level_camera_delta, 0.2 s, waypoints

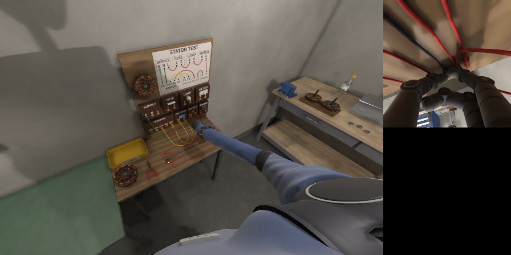R 202 906 806, 65 71 29, -11 -29 95, 0, tips 0 -10 173, 15 10 173, -15 -25 120. Base. Head -20 45. Camera 931, 0 72 70, 100 0 0

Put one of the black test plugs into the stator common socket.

R501498500t500519488i500480489m500500500 B500500500
